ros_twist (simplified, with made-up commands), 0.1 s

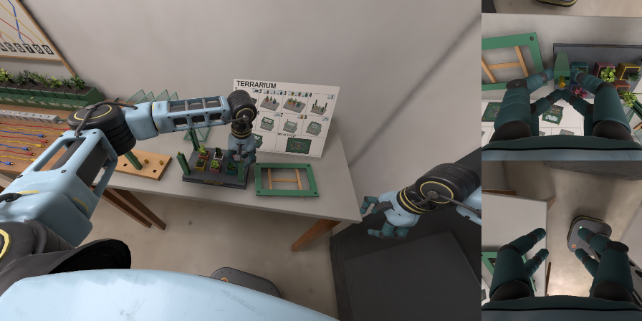R 384 -318 120, 1 0 -100, -97 -24 -1, 46, tips 19 -31 131, 19 31 131, -19 30 131, -19 -30 131. L 486 111 141, 0 0 -100, -12 99 0, 14, tips 19 15 130, 19 -15 130, -19 -5 127, -19 5 127. Base. Head 15 53. Camera 125 18 636, 58 15 -80, 26 -97 0

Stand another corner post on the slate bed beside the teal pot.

right_twist: {linear: {x: 0.000, y: 0.000, z: 0.000}, angular: {x: 0.00, y: 0.00, z: 0.00}}
right_gripper: {position: 0.045}
right_thumb: {thumb_x: 0.000, thumb_y: 0.000, thumb_z: 0.000}
right_index: {index_x: 0.000, index_y: 0.000, index_z: 0.000}
right_middle: {middle_x: 0.000, middle_y: 0.000, middle_z: 0.000}
right_ring: {ring_x: 0.000, ring_y: 0.000, ring_z: 0.000}
left_twist: {linear: {x: 0.000, y: 0.000, z: 0.000}, angular: {x: 0.00, y: 0.00, z: 0.00}}
left_gripper: {position: 0.018}
left_thumb: {thumb_x: 0.000, thumb_y: 0.025, thumb_z: 0.003}
left_index: {index_x: 0.000, index_y: -0.022, index_z: 0.001}
left_middle: {middle_x: 0.000, middle_y: -0.023, middle_z: 0.001}
left_ring: {ring_x: 0.000, ring_y: 0.025, ring_z: 0.003}
cmd_vel: {linear: {x: 0.000, y: 0.000}, angular: {z: 0.00}}
head: {pan: 0.00, tilt: 0.00}
